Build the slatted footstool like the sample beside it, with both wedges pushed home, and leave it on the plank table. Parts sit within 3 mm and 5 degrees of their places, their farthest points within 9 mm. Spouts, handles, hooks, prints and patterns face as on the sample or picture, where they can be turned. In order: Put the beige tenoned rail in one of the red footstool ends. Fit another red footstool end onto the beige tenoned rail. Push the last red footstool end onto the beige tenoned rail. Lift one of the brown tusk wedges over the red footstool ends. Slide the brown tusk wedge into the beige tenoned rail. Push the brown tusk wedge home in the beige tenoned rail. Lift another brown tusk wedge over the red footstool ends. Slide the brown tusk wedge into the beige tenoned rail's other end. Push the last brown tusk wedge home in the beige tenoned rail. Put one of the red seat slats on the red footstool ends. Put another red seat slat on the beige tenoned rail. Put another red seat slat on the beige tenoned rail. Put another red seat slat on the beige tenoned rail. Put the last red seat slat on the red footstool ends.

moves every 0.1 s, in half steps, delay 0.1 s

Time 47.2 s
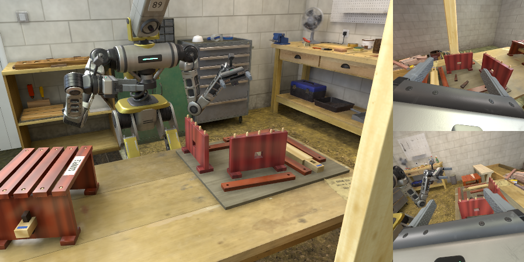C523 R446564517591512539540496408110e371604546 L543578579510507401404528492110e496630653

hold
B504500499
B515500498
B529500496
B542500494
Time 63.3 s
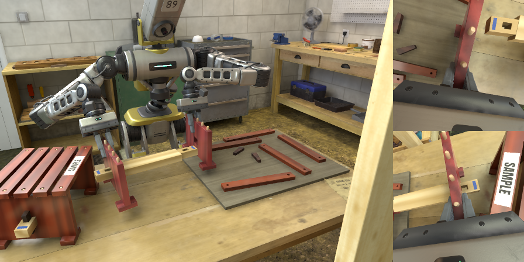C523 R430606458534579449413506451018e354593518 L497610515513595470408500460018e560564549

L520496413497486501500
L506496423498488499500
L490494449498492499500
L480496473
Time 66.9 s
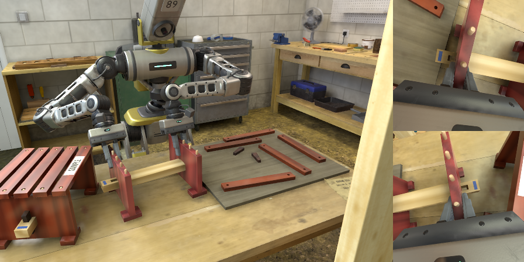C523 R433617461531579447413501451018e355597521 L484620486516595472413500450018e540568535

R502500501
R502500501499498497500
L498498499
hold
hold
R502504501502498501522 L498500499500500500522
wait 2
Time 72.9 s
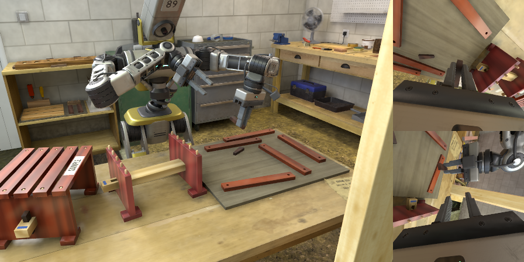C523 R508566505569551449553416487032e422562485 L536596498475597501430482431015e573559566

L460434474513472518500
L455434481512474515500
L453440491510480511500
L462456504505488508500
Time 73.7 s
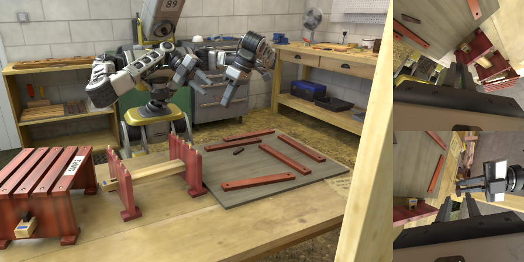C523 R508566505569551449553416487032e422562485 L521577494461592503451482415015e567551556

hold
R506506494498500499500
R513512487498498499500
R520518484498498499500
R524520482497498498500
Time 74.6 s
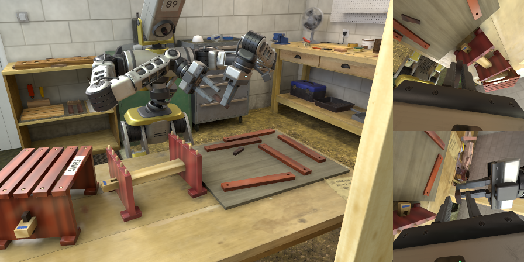C523 R515572500570549449552415490032e422566485 L521577494461592503451482415015e567551556

R509506494
hold
hold
R498500499500500500468
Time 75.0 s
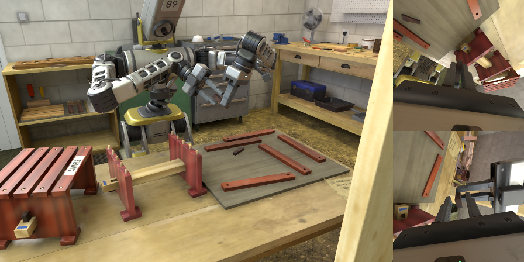C523 R517573498571549449552415490032e423566485 L521577494461592503451481415015e567551556

hold
R500500500
hold
L500500500500500500520
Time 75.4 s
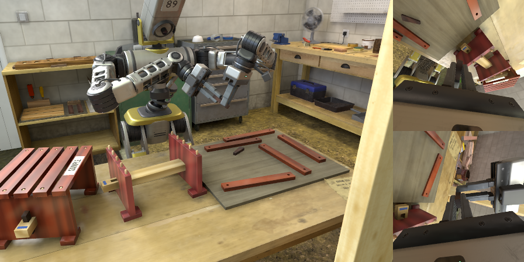C523 R517573498570550449552415490011e423566485 L521577494461592502451481415015e567551557

hold
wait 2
L500498500
L509490497
L524480496500502500500
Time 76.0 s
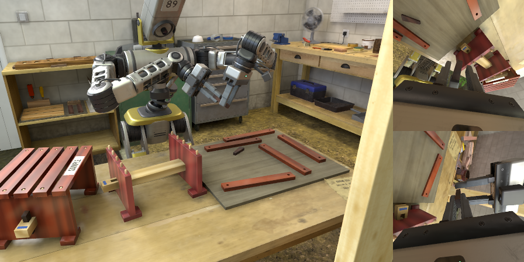C523 R517573498571549449552415490011e423566485 L521577494461592502451481415035e567551557

L531472511497514498500
L532474528492524495500
R495504497505504503500 L526492538488530492500
R488510492512508510500 L517514540488534492500
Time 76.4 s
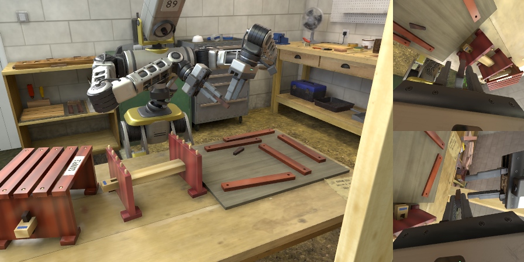C523 R517573498571549449552415490011e423566485 L527572497463593503442480421035e568549559

R483514489519514515500 L511530535488536492500
R480516487521518518500 L510538533488536492500
R477518488523518520500 L508542531488534492500e519514534
R478518490523518520500 L508544529487534494500
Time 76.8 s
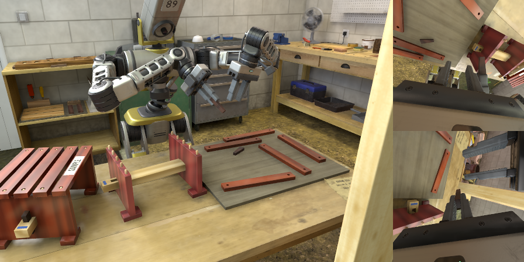C523 R514576496560563450559423474011e424565486 L530577505470595503422477441035e573552565

R478518490523518520500 L509544527489534495500
R476518489523518520500e504488500 L509544527490534494500
R476518489524518518500e503474499 L507546526488534492500
R476516489523518520500e498468496 L507546526488534492500
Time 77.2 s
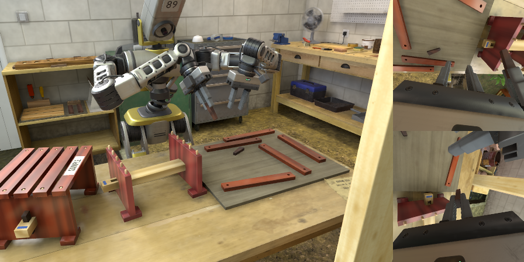C523 R509580494543579456564439453011e426564486 L532587511475597502409477465035e576555572

R478516490523518520500e501468498 L508546524488534492500
R478514490523518520500e501468498 L507546523488534492500
R478516490523518520500e498472499 L507546523488534492500
R478516490523518520500e500472500 L507546523487534494500
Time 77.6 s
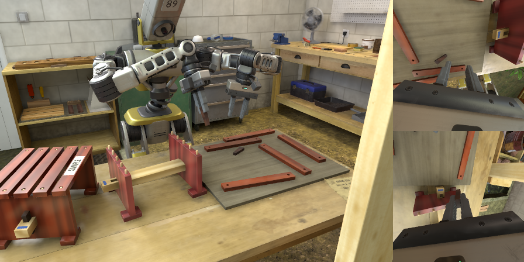C523 R504583492525591466564458435011e426557485 L534597516481598498402481492035e579560579

R477516492524518518500e496474500 L508546524487534494500
R477520492524518518500e497478501 L508548524488534492500
R476528489523518520500e497484501 L507548523488534492500
R475536491521518518500e496492500 L507546523488534492500
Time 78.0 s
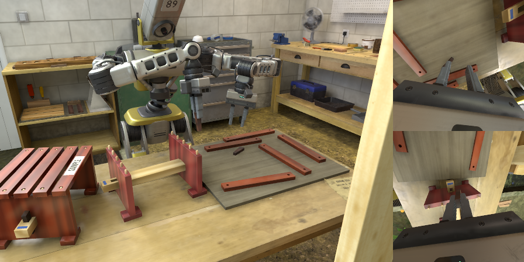C523 R498588490508598482558481421011e426551485 L535608522485599493403486520035e580563587

R476552489516514515500e494500498 L507548526488536492500
R480564490512510510500 L507552526490534494500
R487566491 L507556523490532494500
R490562494502500501500 L506558520489530495500
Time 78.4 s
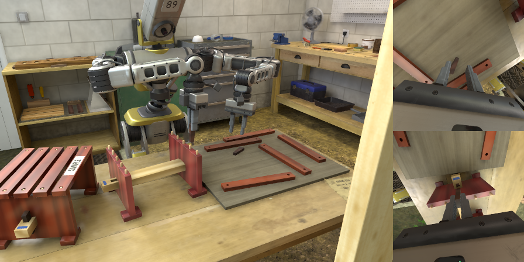C523 R493598487495600495550498413011e425552485 L537619527488599488411494546035e581566595

R493550496 L504550517492520497500
R495536497500500500500 L502538508497510498500
R497520498 L501520503
L500506500
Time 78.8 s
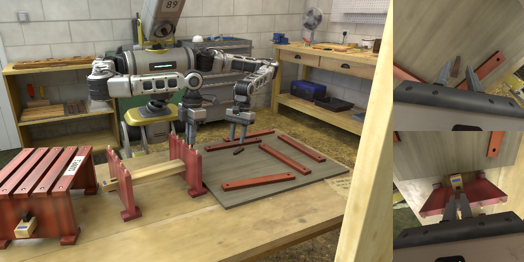C523 R492609486494600495550499413011e423558485 L538630531488598485420500560035e581568601

hold
L500500500500500500500
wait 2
R499506502501500498500
R496514502
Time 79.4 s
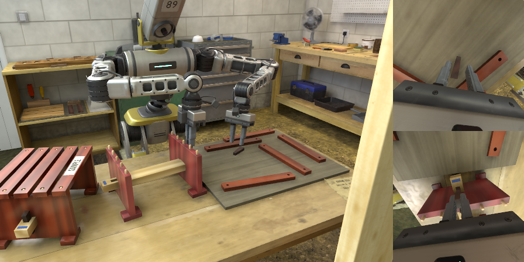C523 R492610486494600496550499413011e423558485 L538630531489598484420500560035e581569601

R497516501
R498512499
R501506498
R503504495
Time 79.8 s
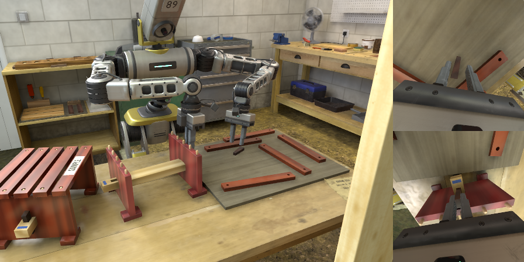C523 R491613487495600496550499413011e422560484 L538630531489598484420500560035e581569601

R504504493
R503504492
R502508494
R499512497
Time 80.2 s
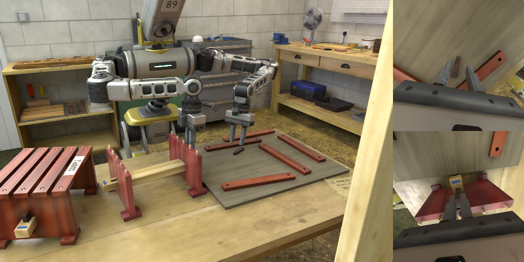C523 R492613486495600497550500413011e422560485 L538630531489598484420500560035e581569601

R497520501
R496528502
R497534501
R497538501
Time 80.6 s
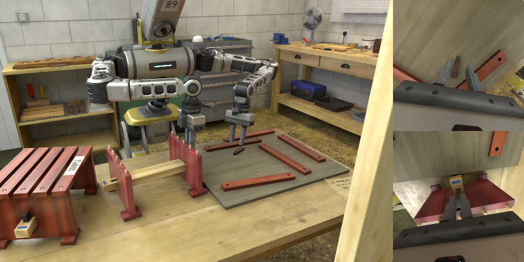C523 R491614486495600495550498413011e422560485 L538630531489598484420500560035e581569601

R497534501
R497528501
hold
hold
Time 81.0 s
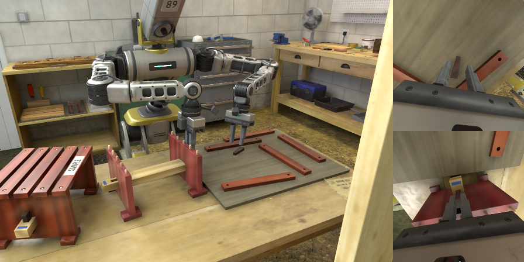C523 R491616486495600495550498413011e422561485 L538630531489598484420500560035e581569601

R497516501
R497510501
R497504501
R497500501502500501511
hold
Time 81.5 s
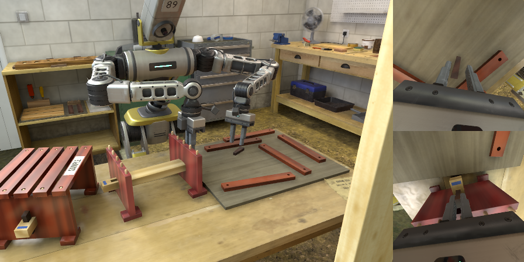C523 R491616486495600495550498413011e422561485 L538630531489598484420500560035e581569601

hold
R500498500
R500496500
R500486500
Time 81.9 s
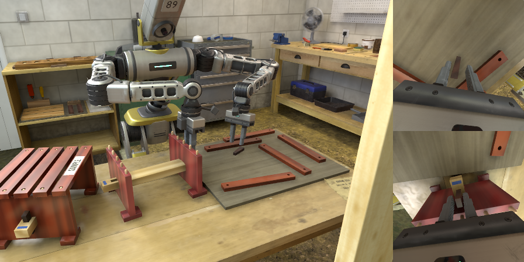C523 R491616486495600496550499413022e422561485 L538630531489598484420500560035e581569601

R502476501
R502470501
R502470501499500502500
R502480501
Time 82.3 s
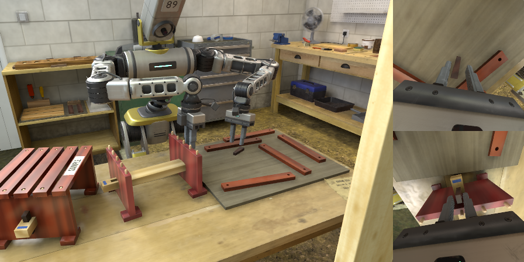C523 R491612486495600496550499413022e422559484 L538630531489598484420500560035e581569601

hold
hold
R498502499500500500478
hold
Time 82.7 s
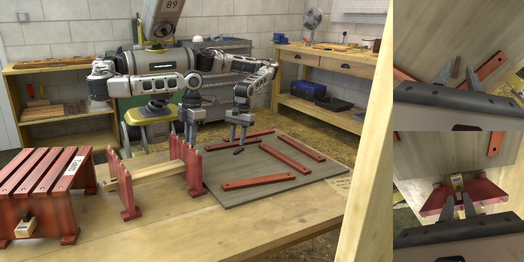C523 R492609486494600496550499413022e423557485 L538630531489598484420500560035e581569601

hold
hold
hold
R500506500
R500514500
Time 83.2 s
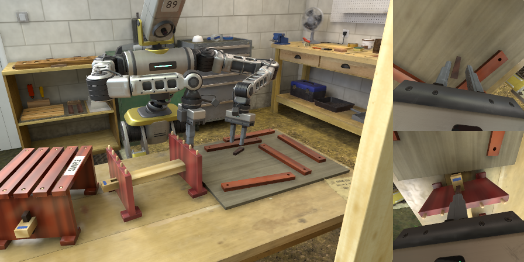C523 R491609486494600496550499413000e423558485 L538630531489598484420500560035e581569601

R500522500
R498526499
R498536499
R498546499
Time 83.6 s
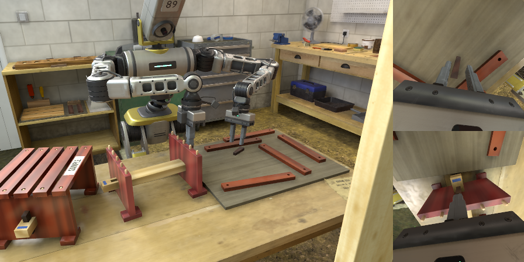C523 R491611486494600495550498413000e423558485 L538630531489598484420500560035e581569601

R497550498
R496552500
R497552498
R500546500
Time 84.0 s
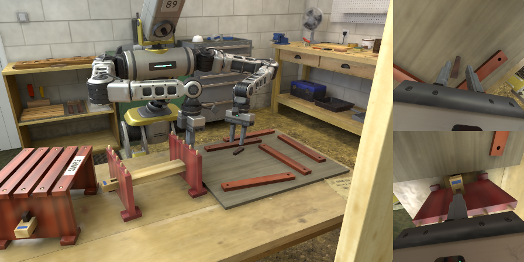C523 R491616486494600495550498413000e422561485 L538630531489598484420500560035e581569601

R500536500
hold
hold
R502508501 L504514498
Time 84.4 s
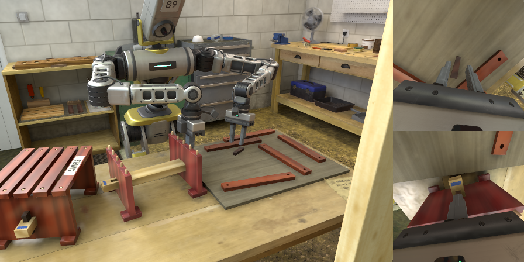C523 R491619486494600495550498413000e422563485 L538630531489598484420500560035e581569601

R502490504 L504528498
R504454505501504498500 L501538498
R507420504500508496500 L500538500
R507420504503518492500 L500536500
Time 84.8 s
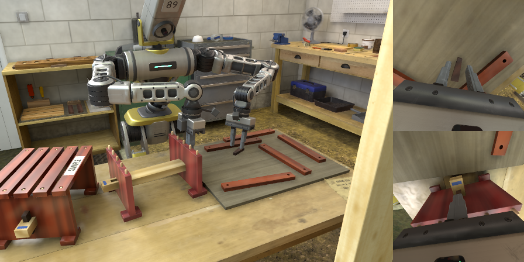C523 R491615486494600496549499413000e422561485 L538635530488598485420500560035e581570600

R505436503506526490532 L501530498500500500466
R502458501508530488500 L500518500
R500476500507532485500 L500502500
R496484500507534485500 L498486499
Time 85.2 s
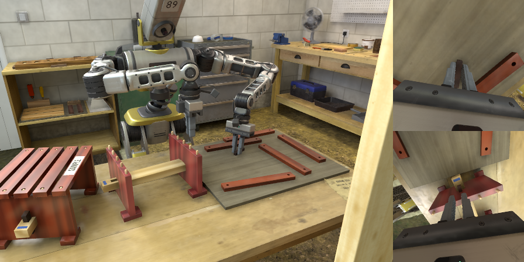C523 R492601487501600500533499406031e420555484 L538641530489598485420500560015e580573600

R494486498509534487500 L496468495502496501500
R494486498508534488500 L487452482507486504500
R492488497506534487500 L477446469512478508500
R491488496507532485500 L470450462516472508500
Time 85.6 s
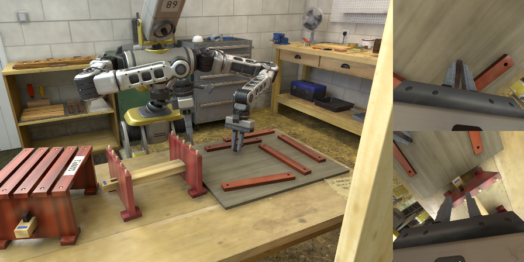C523 R491597487512599504507503400032e414556483 L537635529488598486417498556015e580571598

R491488496507532485500 L468456458516468508500e489494429
R492488497508534488500 L468462458516468508500
R493488496509534487500 L469466459517468511500
R493488496507532485500 L469466459517468511500
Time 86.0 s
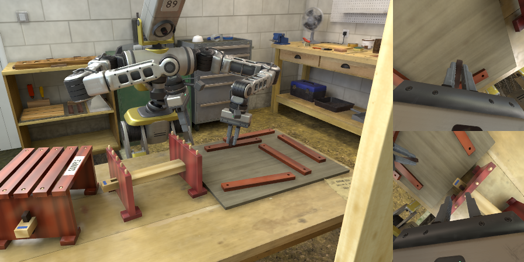C523 R489594486523597504482508402032e406557483 L530625520484599495407486535015e578571583

R492488495506532487500 L469466459516468508500
R492488495508534488500 L468466461516468508500
R492490495509534487500 L468468461515468510500
R493490496507532485500 L469468459515468510500
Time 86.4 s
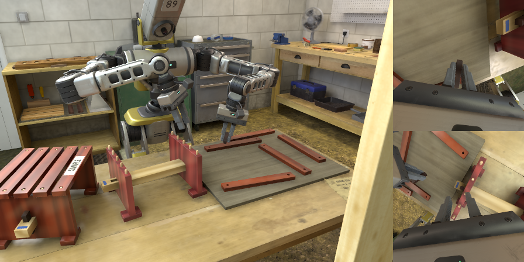C523 R487592485534594502459516410032e399558483 L523618511477597503403477509015e574570570

R492488497506532487500 L469466459517468511500
R492488495506532487500 L469464459517468511500
R492488495509534487500 L469466459516468508500
R490490494509534487500 L468468458516468508500
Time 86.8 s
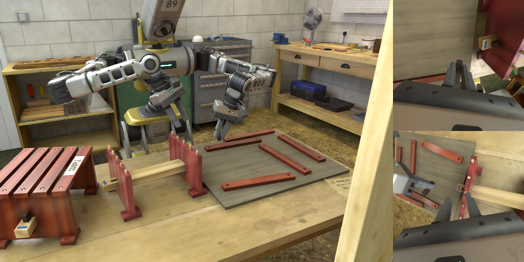C523 R486589484543590497441526424032e393559484 L516610502467594509407469482015e568568560

R490490494506532487500 L468470458516468508500
R490490494506532487500 L467470455515468510500
R492488495509534487500 L465470454515468510500
R490488494509534487500 L465472454515468510500
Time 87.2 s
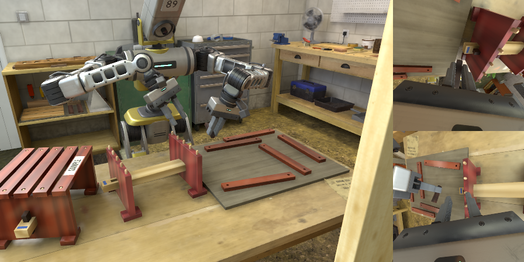C523 R484587483551586490427537443032e387560485 L509603492459591511416468456015e561566551

R491488492506532487500 L465474454515468510500
R490488494506532487500 L465480451518468509500
R488488492507534485500 L464486448518468509500
R488488492509534487500 L464494448515466510500
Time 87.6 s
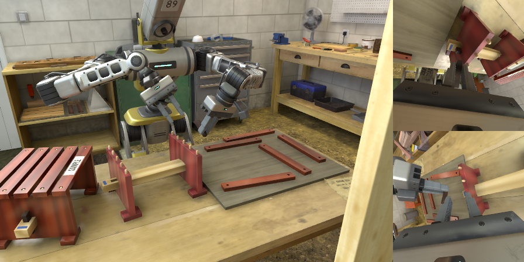C523 R481584481556581481419547465032e382561486 L501597482450586512433470433015e553563542

R488488492508534488500 L463502450515466510500
R488488492506532487500 L457500456515468510500
R487488491507532485500 L453492463513472509500
R484486492509534487500 L460482481508482505500
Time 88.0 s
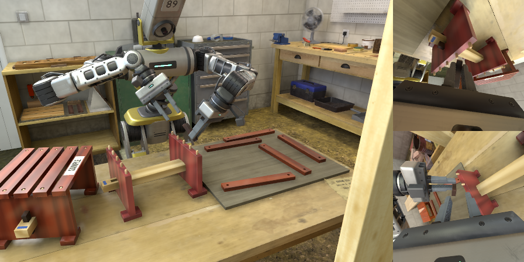C523 R479581479557576470419557489032e379561488 L493597471441580509454475415015e543563536

R485488493508532488500e491490503 L473478502503492502500
R489490495505528489500e496492502 L486486507
R489490495504522491500
R493494496503512495500 L500500500
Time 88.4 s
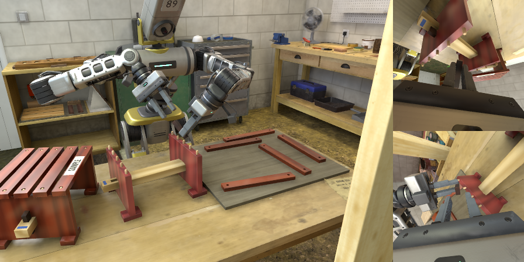C523 R476579478557572461424565511032e377561488 L486593470438579506462478410015e540562534

hold
hold
hold
R506508494
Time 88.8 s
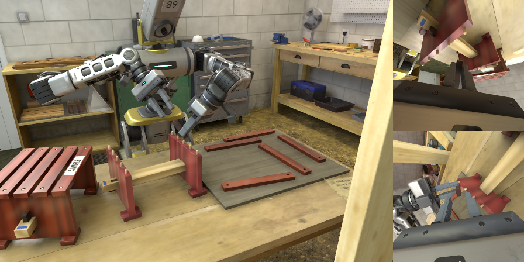C523 R475578477556572459427566516032e376561489 L486593470438578507462478410015e540562534

R514516490502498501500
R519522486502496501500
R520526484502496501500
R521526485
